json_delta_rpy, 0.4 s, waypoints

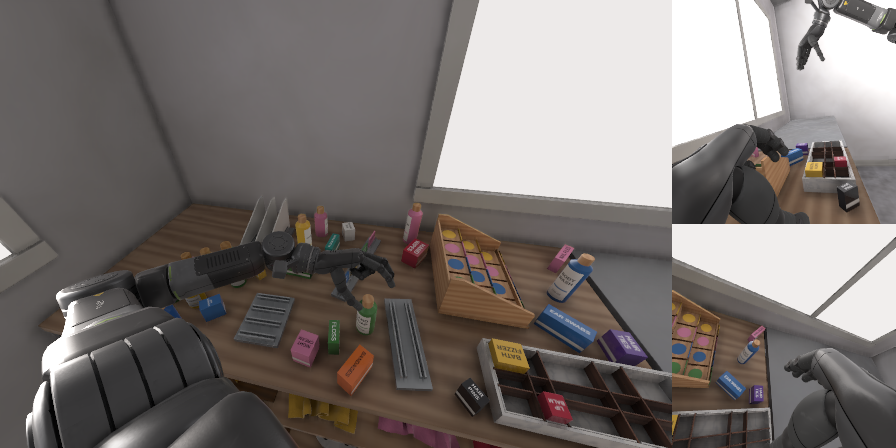R 571 -164 448, 0 0 -100, 100 0 0, 96, tips 15 -12 123, 21 106 124, 4 106 125, -13 107 122, -28 104 102. L 364 229 209, 11 -76 -64, -71 39 -58, 70, tips 15 -5 124, 24 -89 125, 6 -89 125, -10 -40 66, -22 -39 59. Base. Head 42 36. Camera 63 60 643, 59 54 -60, 67 -74 -1

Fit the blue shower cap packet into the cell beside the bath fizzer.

{"right": {"position": {"x": -0.3, "y": 0.2, "z": 0.2}, "rotation": {"roll": -0.1, "pitch": 0.0, "yaw": 0.0}}, "left": {"position": {"x": -67.4, "y": 141.4, "z": -28.6}, "rotation": {"roll": 15.8, "pitch": 9.5, "yaw": 4.5}, "thumb": {"thumb_x": 0.1, "thumb_y": -0.4, "thumb_z": -0.1}, "index": {"index_x": 0.0, "index_y": 0.2, "index_z": 0.0}, "middle": {"middle_x": -0.1, "middle_y": 0.7, "middle_z": 0.0}, "ring": {"ring_x": -0.1, "ring_y": 0.0, "ring_z": 0.0}, "little": {"little_x": 0.2, "little_y": 0.1, "little_z": 0.0}}}
